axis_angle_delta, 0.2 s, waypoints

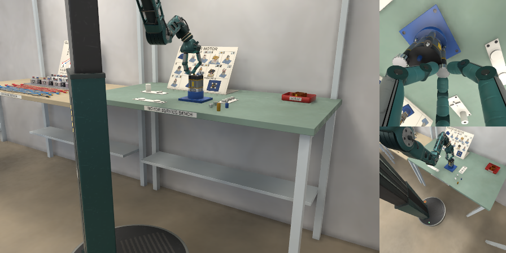R 427 334 1001, -1 1 -100, -90 43 1, 16, tips 0 -16 151, 14 8 151, -14 8 151. Base. Camera -227 -1204 1166, 38 89 -26, 92 -39 0

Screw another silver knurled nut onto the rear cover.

position: 0.0 0.0 0.0; rotation: -0.01 -0.02 -1.00 23.5; gripper: 0.1; thumb: 0.0 0.4 -0.2; index: -0.6 -0.4 -0.3; middle: 0.7 -0.4 -0.4
base: 0.0 0.0 0.0
